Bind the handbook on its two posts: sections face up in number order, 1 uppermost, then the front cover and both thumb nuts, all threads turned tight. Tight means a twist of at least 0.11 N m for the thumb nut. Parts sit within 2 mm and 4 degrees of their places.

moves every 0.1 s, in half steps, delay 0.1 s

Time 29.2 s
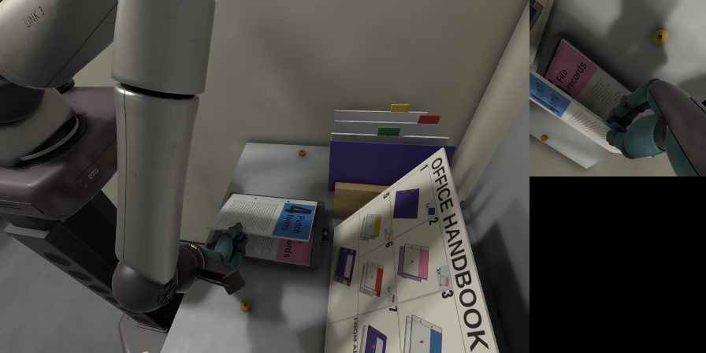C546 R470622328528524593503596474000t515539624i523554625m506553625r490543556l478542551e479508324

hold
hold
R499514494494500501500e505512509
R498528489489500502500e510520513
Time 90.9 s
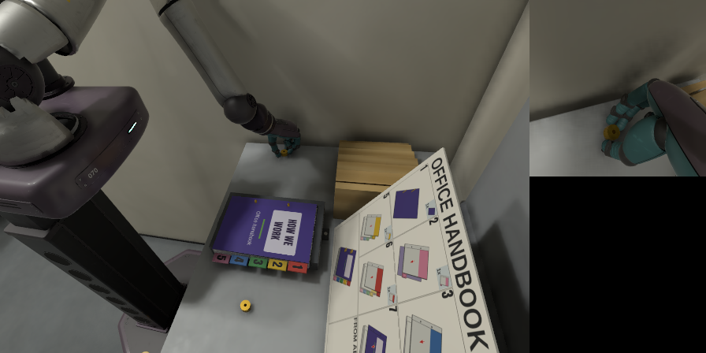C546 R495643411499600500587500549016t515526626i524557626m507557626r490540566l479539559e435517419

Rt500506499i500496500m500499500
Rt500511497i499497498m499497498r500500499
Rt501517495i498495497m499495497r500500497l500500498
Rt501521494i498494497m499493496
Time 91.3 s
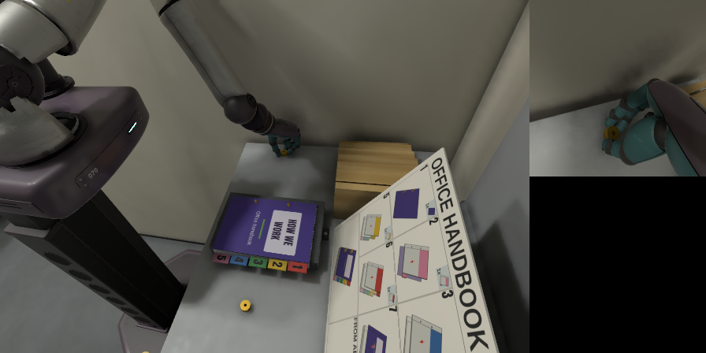C546 R495644411500600500587500549013t515528625i524555626m506556625r490540565l479539559e435517419

Rr500500497l501500497
Ri498493498m500493497r500500497
Ri498492497r500500497l501501498
Rr500500497l500500498
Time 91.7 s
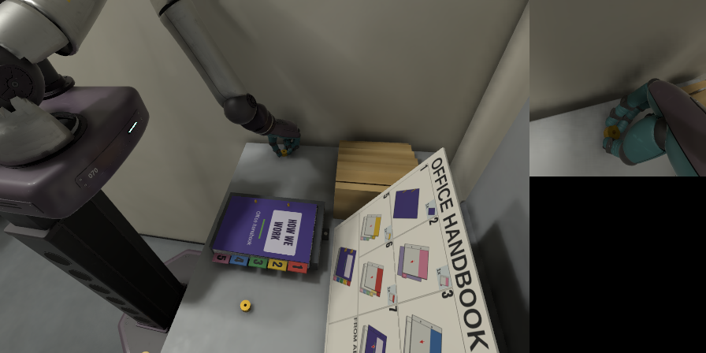C546 R495644411500600500587500549012t515529625i523555626m506556625r491540561l479539556e435517419

hold
Rr500500497l500500498
hold
R499498498
R500474496500498500500r499501499l500501498
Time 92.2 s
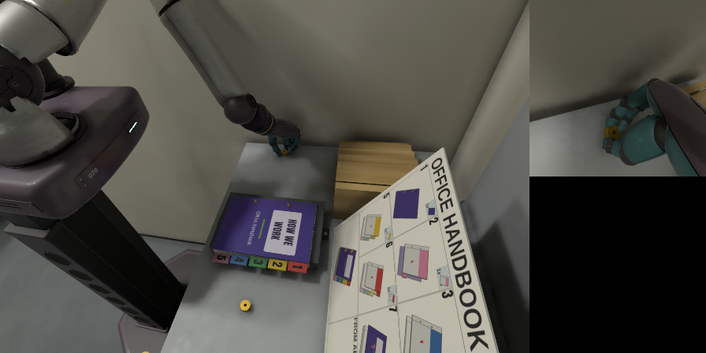C546 R495644411500600500587500549012t515528625i523555626m506556625r491540558l479540553e435517419

R499444487499494498500
R500426452499484498500
R499426410502474499500r500502499l500501499e542440457
R499436378500466500500e567456445
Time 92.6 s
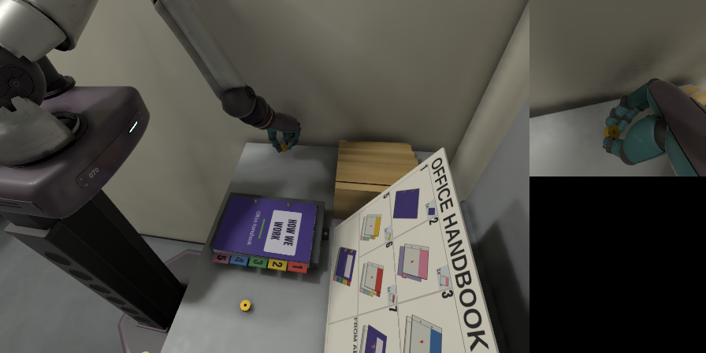C546 R495636407500600500584500554012t515529625i524555626m506556626r490541557l478541551e435511417

R498444365501460502500
R497452360501458502500
R495460357501456502500
R496466354501456502500
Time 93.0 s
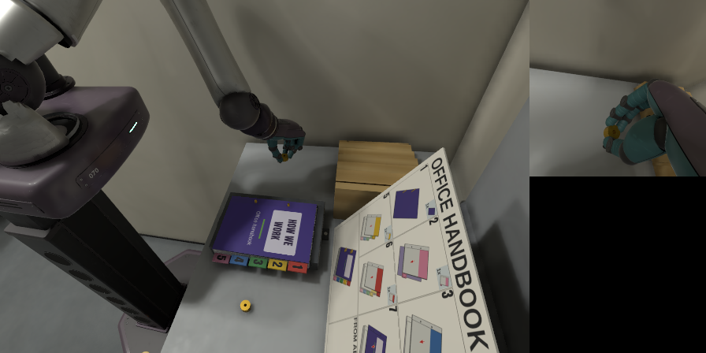C546 R495626383501600500569500573012t515529625i524555626m506556626r490542556l478541551e450505406

R496472354501456502500
R497480351501456502500e592536419
R496488359501458502500e586542417
R496492398500470500500e560536440
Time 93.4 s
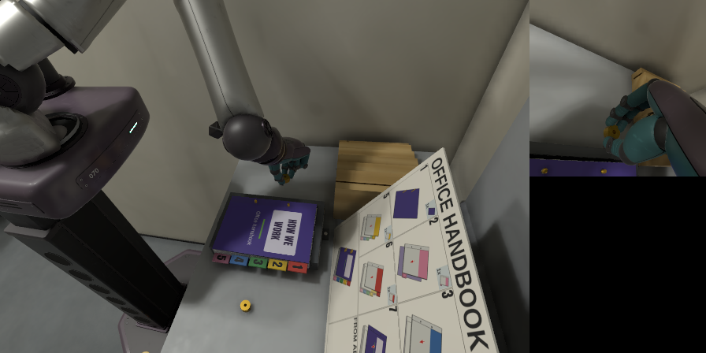C546 R495622360500600500549500587012t515529625i524555626m506556626r490542556l478541551e464510393

R496496442
hold
R497498495500498500500
hold
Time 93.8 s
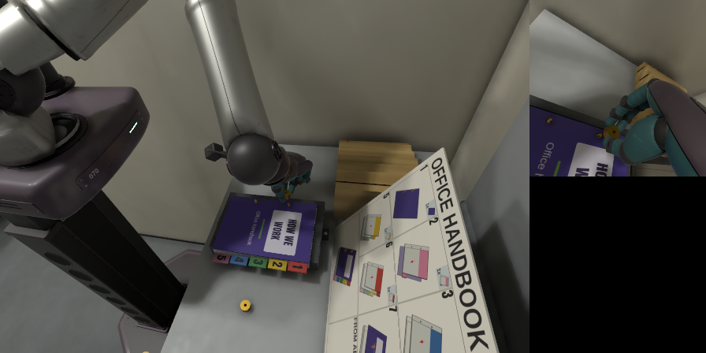C546 R495622353500600500542500591012t515529625i524555626m506556626r490542556l478541551e468512389

hold
R500512500
R501524502t500518495r500501499
R504536502
R504536502
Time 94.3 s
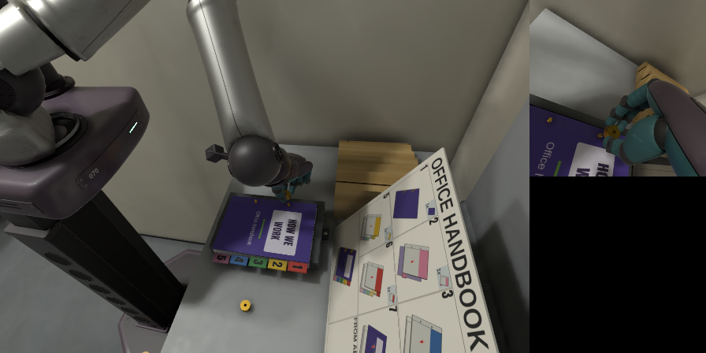C546 R495624353500600500542500591012t515529625i524555626m506556626r490542556l478541551e469513388

R501532502
R498522501
R497516499
R497512499
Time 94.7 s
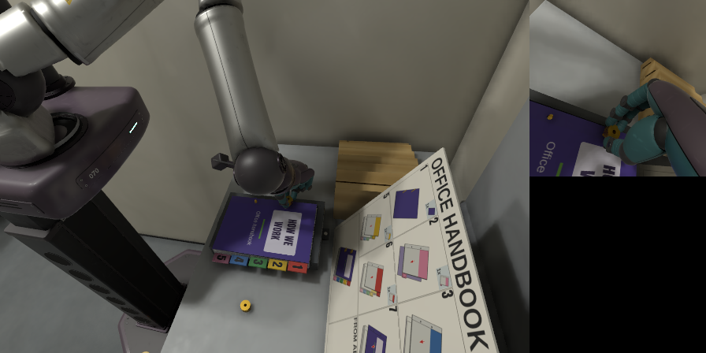C546 R496629354500600500542500591012t515529625i524555626m506556626r490543556l478541551e471518387

R499510498
R499508498
hold
hold
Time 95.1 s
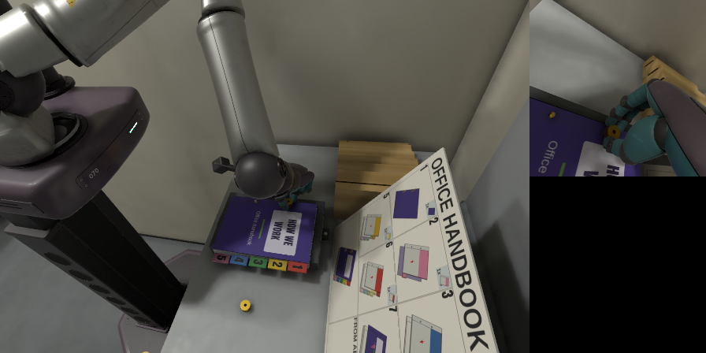C546 R495631354500600500542500591012t515529625i524555626m506556626r490543556l478541551e471519387

hold
R499500498500544500500e490488511
R500500500500590500500
R498500501500628500500
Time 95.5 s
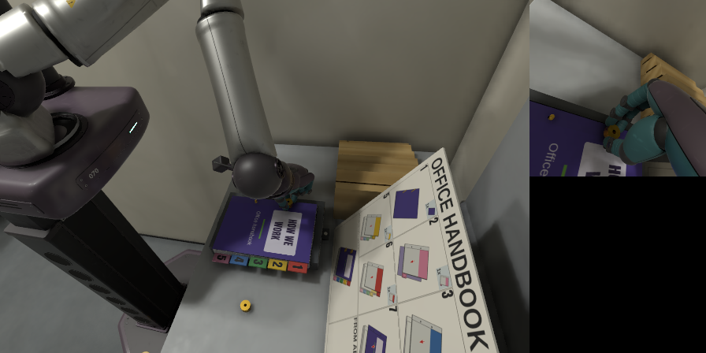C546 R496631354500600500558500582012t515529625i524555626m506556625r490543556l478541551e470517388

R497500499500638500500
R493500500500624500500
R493500500500602500500
R491502501500584500500e440494565
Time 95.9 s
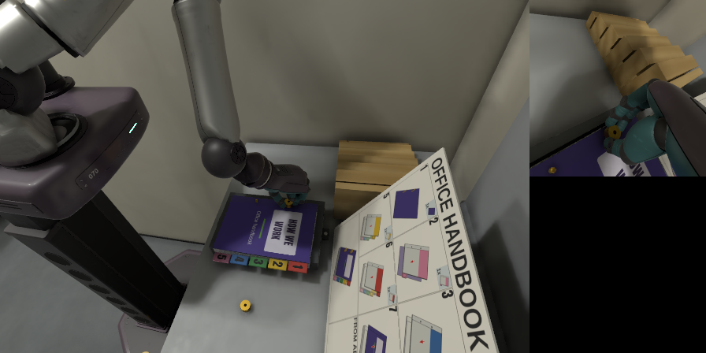C546 R496631354500600500597500526012t513529625i523554625m506557626r490543556l478541551e463509394

R490502499500576500500i499493498m499491496e406546613
R493502500500582500500e368582644
R494500501500592500500e360572633
R497500502499604498500t504515496i498492497e385528588
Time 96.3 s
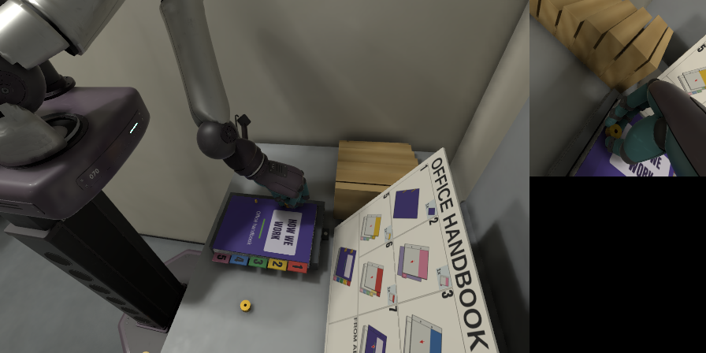C546 R496631354499600501599501488011t513531625i524555626m506559626r490543556l478541551e453513406

R496500500499620498500e435478531
R496502500497634499500
R496502500498642501500e552406430
R495502503498646501500m500488495e600406386
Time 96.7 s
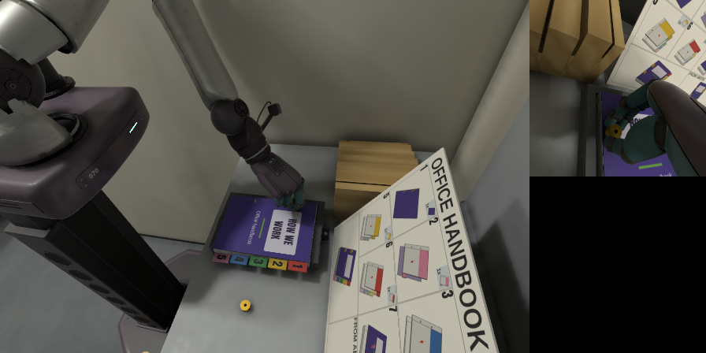C546 R496632354500600501571500429011t514531625i524554626m506558626r490543556l478541551e440513416

R498500504497646499500i497491496m500489495e629422351
R500498504497646499500e635452334
R500498504500646500500e632480321
R500498504502648499500e622504313
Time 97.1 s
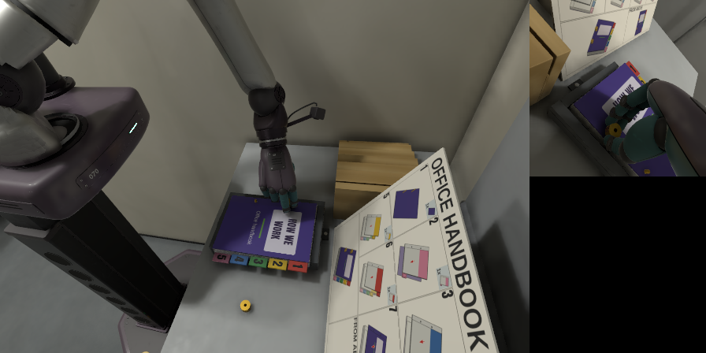C546 R495632353501600499497499400011t515531625i524556626m506558626r490543556l478541551e457500396

R500500504503648501500e609522305
R500500504503648501500e592536296
R500500504503648501500e572544289
R500500500501648502500e549548282
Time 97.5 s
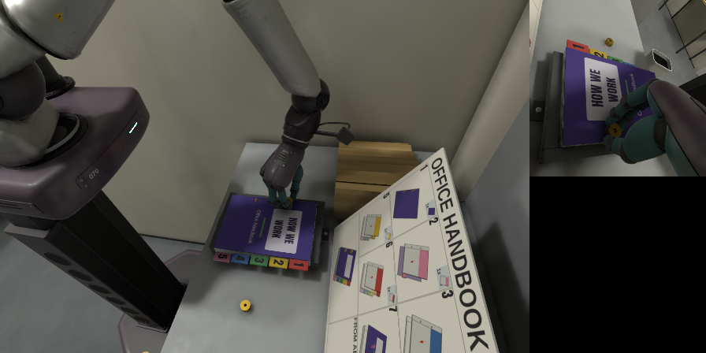C546 R495632354500600499419500441011t515531625i524556626m506558626r490543556l478541551e477503358

R500498500503648501500e525548280
R502500499502648499500e502554277
R502500499502648499500e477554277
R502500499502650499500e453556280
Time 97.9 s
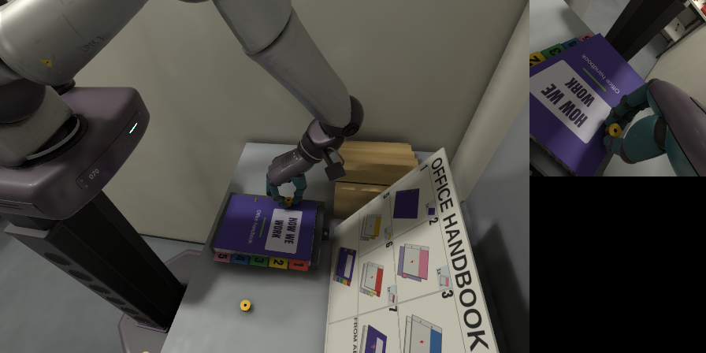C546 R495632354500600499402500518011t516531625i524556626m506558625r490543556l478541551e479510323

R502498499502650499500e431556290
R502500496502650499500e409558301
R502500496502650499500e395556320
R502498496502650499500e385546342
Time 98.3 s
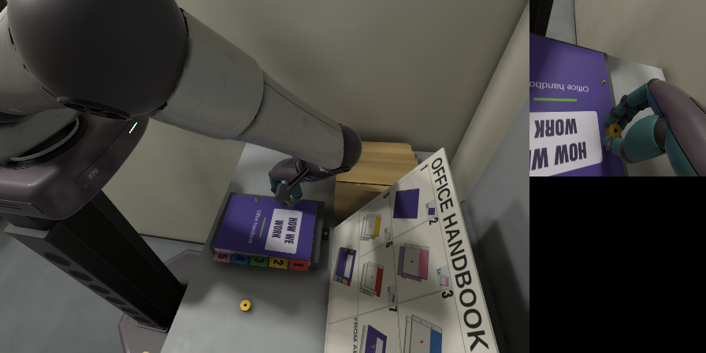C546 R495632354499600499446501584011t515531625i524556626m506558625r490543556l478541551e467518292

R501498497502650499500t500514496e395532379
R499498498502648496500e420490426
R498500501502646496500
R497498502503640498500
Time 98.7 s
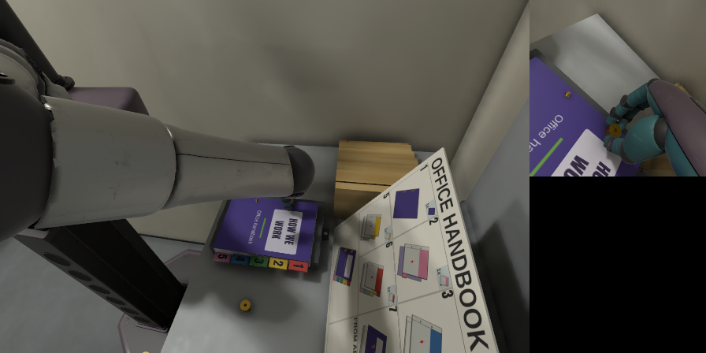C546 R495632354499600498525502597011t515531625i524555626m506558625r490543556l478541551e454518278

R498498501503620498500e560384620
R497498499503598498500
R498498497501582497500t503516495i499494498e558436619
R495500496499574498500t503514496i499495498m500491496e560446639
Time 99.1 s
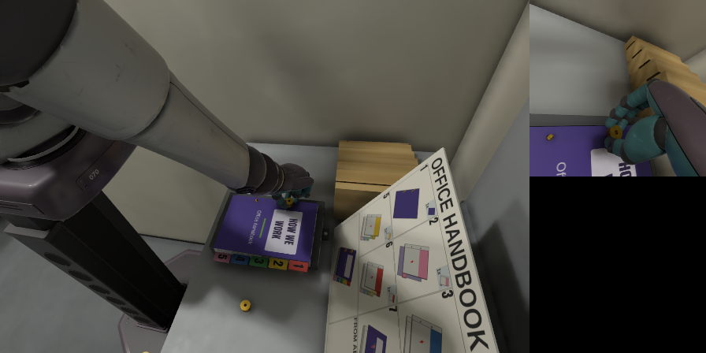C546 R496632354500600501575500566011t513530625i524553625m506558625r490543556l478541551e463502295

R497498495497556499500t501506499i499498500m500496499e549456629
Rt499499500i499500500m499500500
Rt500497500i500502500m499502500
Rt500495500i500504499m500504499
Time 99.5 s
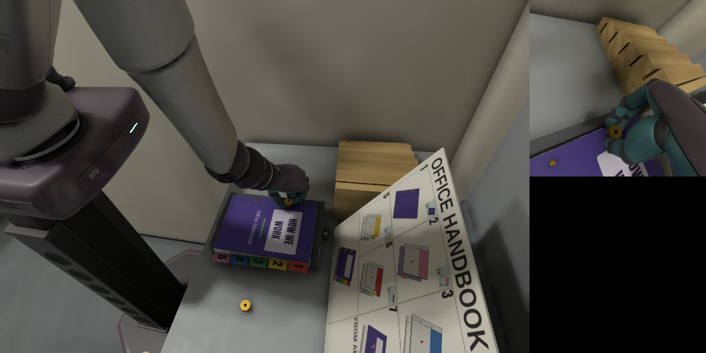C546 R495632354500600500589500546015t513528625i524555626m506560626r490543556l478541551e469497310

Rt501493499i501512499m500509499r500499504l500499503
Rt501498499i501514499m500509499
Rt501501500i500510500m500505500r500498507l501498506
Ri499502500m501500500l500499504
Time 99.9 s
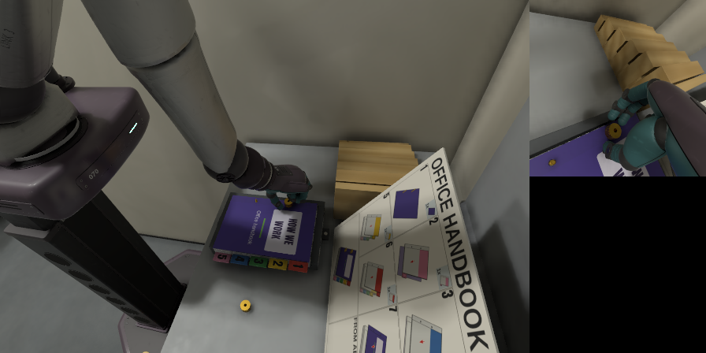C546 R496632354500600500589500545030t514524624i525568625m506568625r490542559l478540553e469496311

R498494501500494500500t501502500m500499500r500501503l500500502
R498488501500484500500i500498501r500500502l500500502
R498488501502458499500r500500502l501499502
R497492502503426501500l501499502
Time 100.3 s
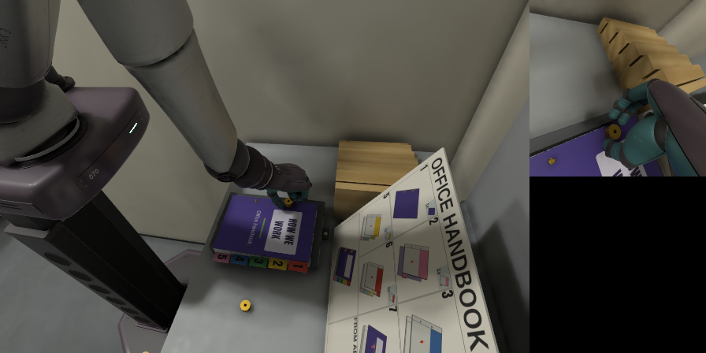C546 R495631354500600500587500550027t515526624i524568625m506568625r490541564l478539558e468496310

R496498500503404501500r500499501
R499500494500394500500r500499501l500500501e394648286
R504498486498394497500
R508494486500390496500
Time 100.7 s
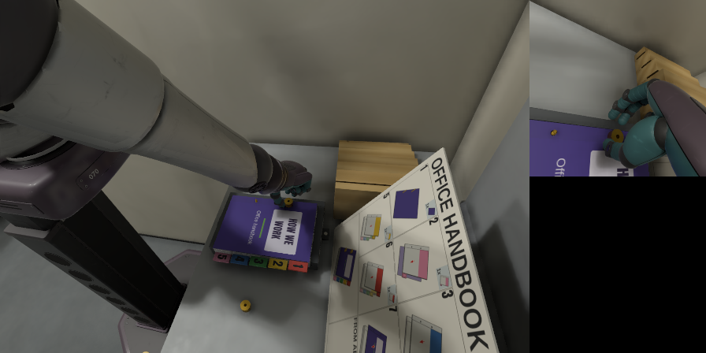C546 R495631355498600500545501589027t515526624i524567626m506568625r490540566l479539559e454513280

R506492490501378497500
R503494494502366499500
R500496500503356501500
R499498503504352502500
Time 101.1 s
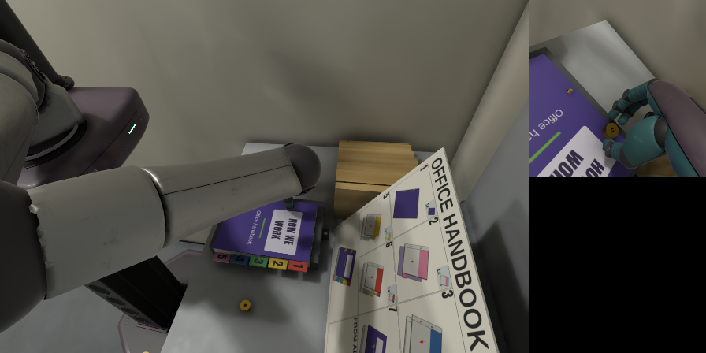C546 R496630353501600499476501597027t515526624i524567626m506568625r490540566l479539560e451538272

R498498504502352503500
R498498504501352502500
R498498504499352503500
R498498504498352501500
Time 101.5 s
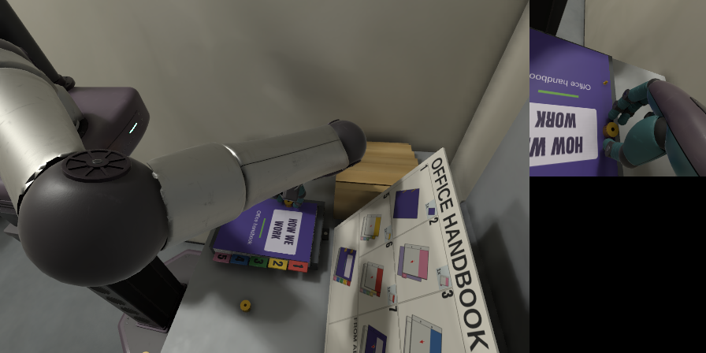C546 R496630354501600500412500548027t515526624i524567626m506568625r490540566l479539560e466541287

R498496504498350501500
R498496504498350501500
R499498503498352501500e549476587
R499498503498352501500
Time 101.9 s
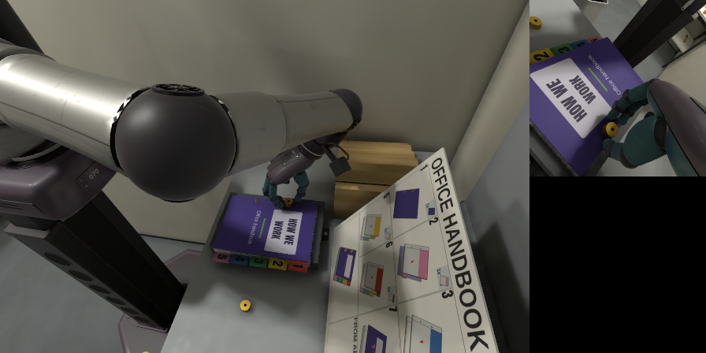C546 R496630354500600501405501468027t515526624i524567626m506568625r490540566l479539560e476538302

R498498501497352499500
R498498501497350499500
R497498502497350499500e512448541
R497498502497352499500
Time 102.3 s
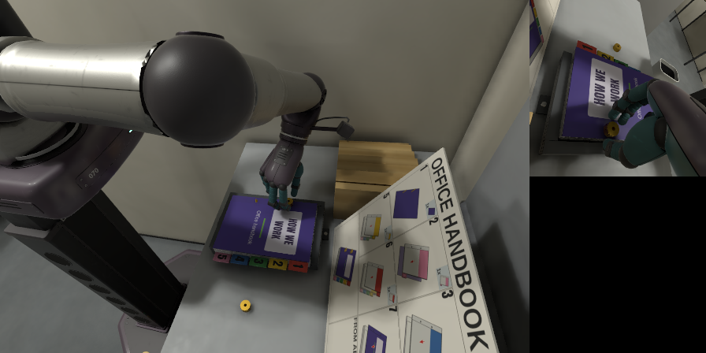C546 R496630354500600500459500409027t515526624i524567626m506568625r490540566l479539560e480531311

R496498500500352500500
R496498500500352500500e490440499
R495498499500352500500
R496498500499354498500e477436472
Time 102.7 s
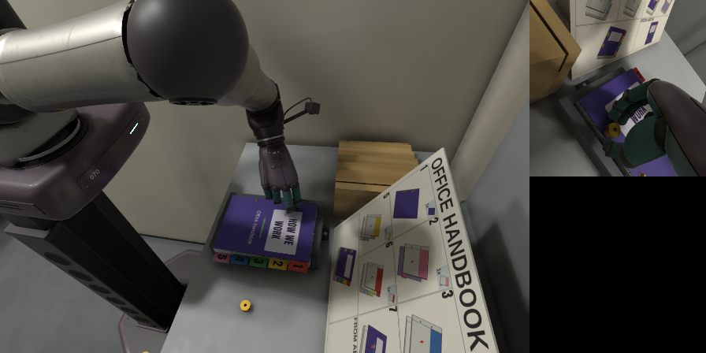C546 R496630354500600500530500405027t515526624i524567626m506568625r490540566l479539560e480524313

R496498500499354498500
R495498499500354500500e456434449
R495498499500352500500
R495498499500352500500e438440425
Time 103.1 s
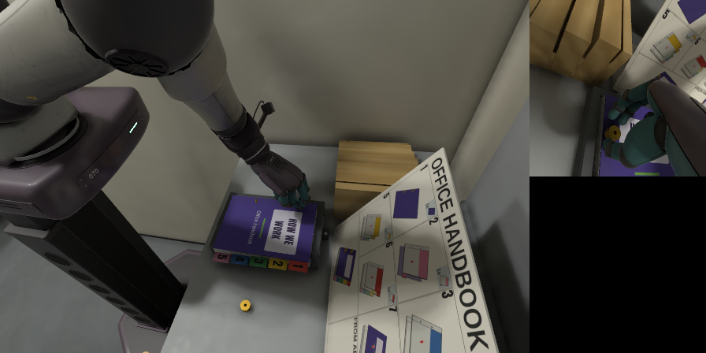C546 R496630354500600500594500466027t515526624i524567626m506568625r490540566l479539560e473511305

R495498499502352499500
R491498496500374500500
R492500493500416500500
hold
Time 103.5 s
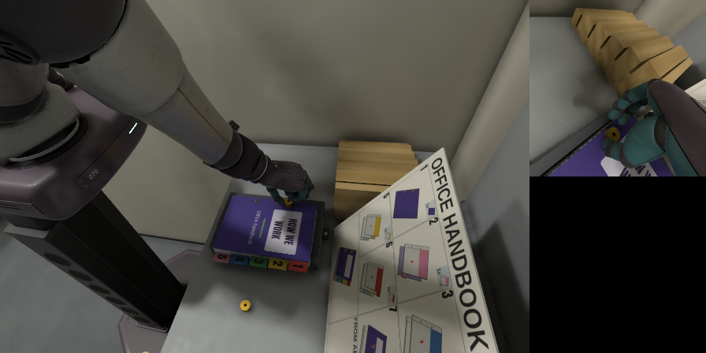C546 R496630354500600500593500537027t515526624i524567626m506568625r490540566l479539560e464504296

hold
hold
hold
R498504497
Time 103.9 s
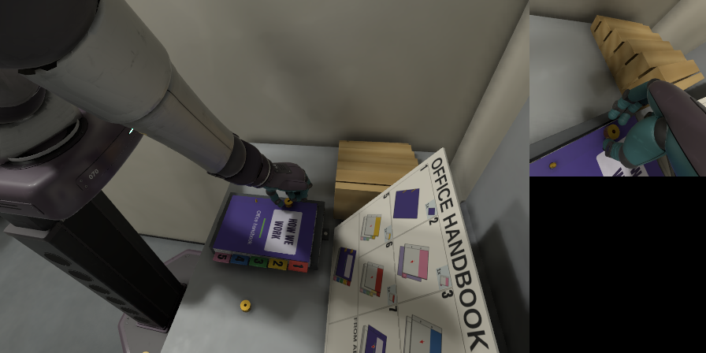C546 R495630354500600500591500543027t515526624i524567626m506568625r490540566l479539560e463504294

R498508497t500504500i500493499m500496500
R497508495
Rt500504500i500494500m500496500
Rt500504500i500496500m500496500
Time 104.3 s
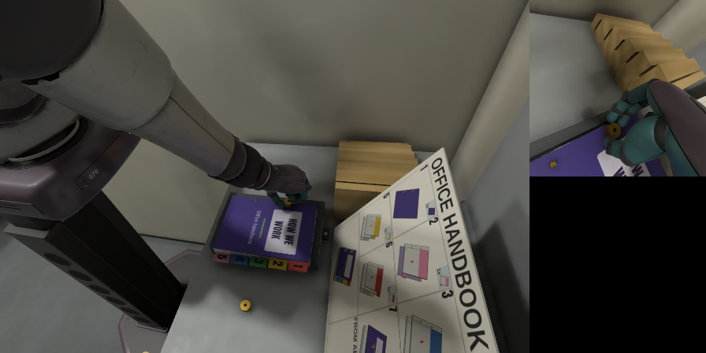C546 R495631354500600500591500542018t515530624i524561625m506564625r490540566l479539560e463505293

Rt500504500i500496500m500496500
Rt500499500i499500500m500496500
Rm500498500
Rt500506498i499496499m500499499
Rt501511497i499493498m500497498r500500497l501500498
Rt500508499i499495499m500498499
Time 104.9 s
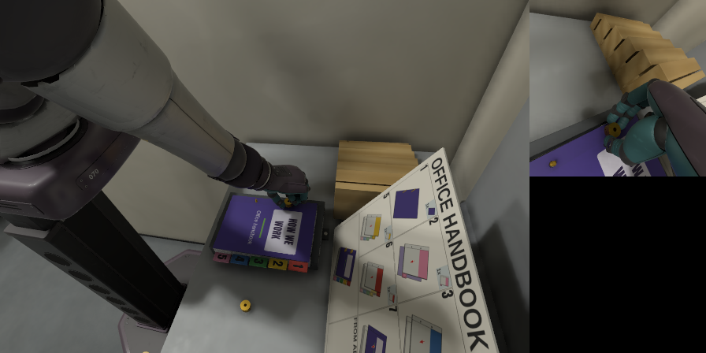C546 R495631353500600500591500542014t515532624i524560626m506561625r490540565l479539559e463505293

R500500500500508500500t500508499m500497499r500500497l501500497
R501500502500546500500t500509498i499494498m500496499r500500497l501500497e521510520
R501500502500590500500r500500497
R501500502500626500500t501511497i499494498r500500497l500500498
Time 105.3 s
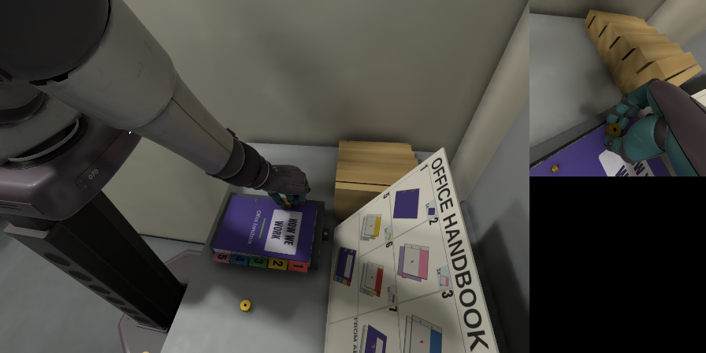C546 R496631354500600501597500524013t514532625i524558625m506560625r491540561l480539555e465506295

R497500499498642501500t503513496m500496498r500500497l500500498e563554572
R496500498497648499500t504515495i499495498m500496498l500501498
R495500499497650499500m500495498r499501498l500501498e553574559
R496500500497650502500t505515495
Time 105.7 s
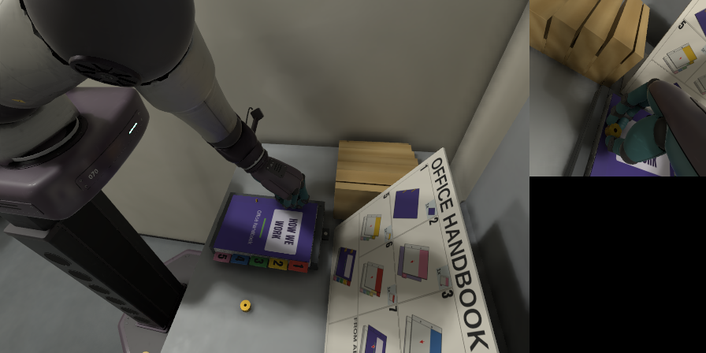C546 R496632354501600501585500447012t513532624i524558625m506560625r490540558l479540553e475515306

R496498500498650501500r500501498l500501499
R496498500498650501500i499494498r500501499l500501499e525574527
R497498502498650501500
R497500502499650503500
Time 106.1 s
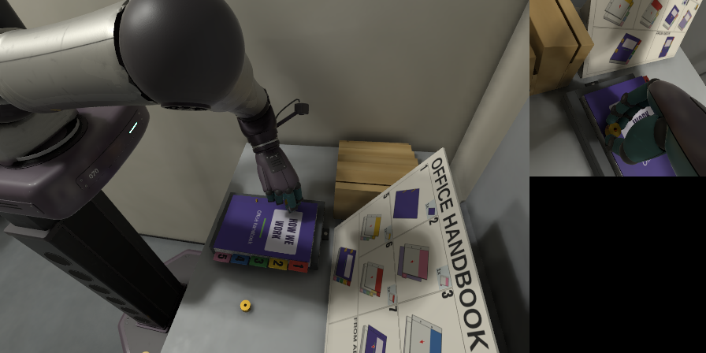C546 R496632354501600500528500404012t514533624i524558625m506560625r490541557l478541552e479524311

R498498501499650503500r500501499l500501499
R498498501501650502500e494560478
R498498501500650500500
R497500499500650500500i498492497r499501499
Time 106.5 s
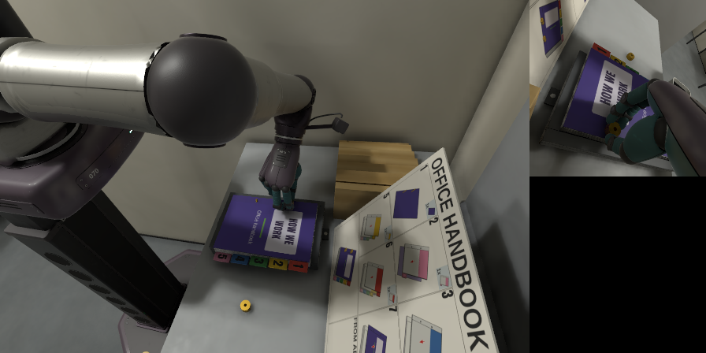C546 R496632354501600500439500421012t515533624i524559625m506560625r490542556l478542551e479536309

R497498499501650502500e470546436
R497498499501650502500
R497498499503648501500e450540414
R497498499500648500500
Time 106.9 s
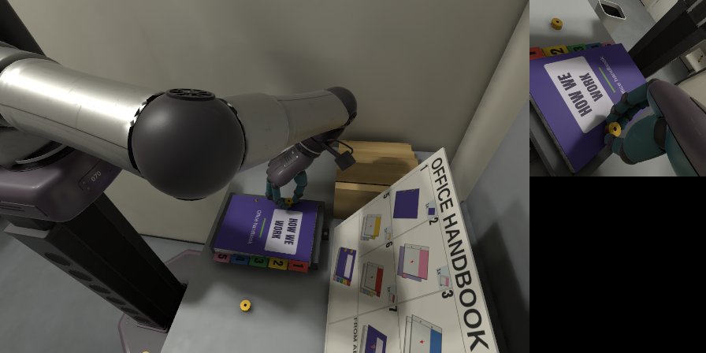C546 R496632354500600499400500492012t515533624i524559625m506560625r490543555l478542551e474543298

R497498499500648500500t503511497i498493498m500496498r500501500
R497498499500650500500t503513496
R497498499502650499500t503514496i498492498m500495498e402512395
R497498499502650499500
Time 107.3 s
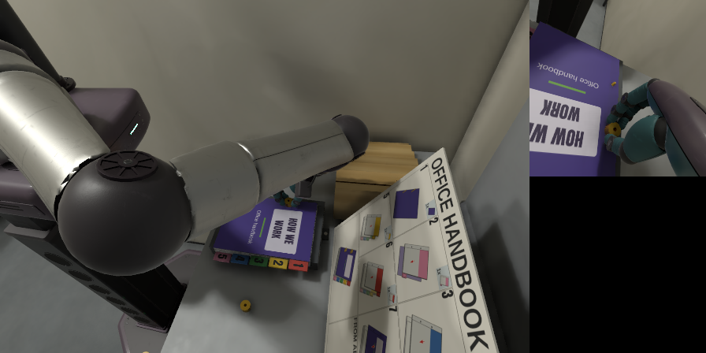C546 R496632354500600499427501569012t516533624i524559626m506560625r490543556l478542551e461545281

R498498501502648499500
R498500501502642499500
R498500501502636499500
R498500501501618497500t503513496m499496498
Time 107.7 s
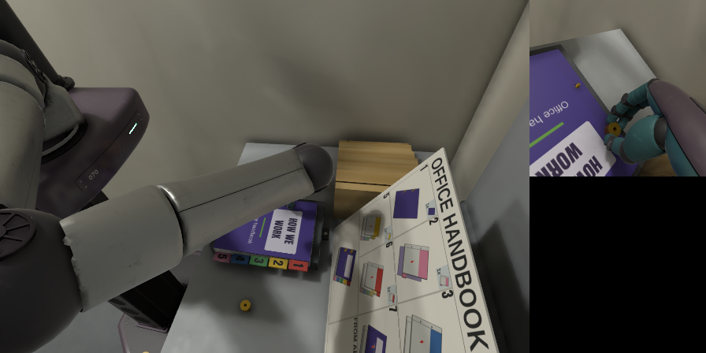C546 R496632354499600499490501599012t516533624i524559626m507560625r490543556l478542551e449543271

R498500501501596497500t502513496
R495500503503578498500t502514496
R494500506504568500500e600316643
R496498505503566501500m500497499e612322689
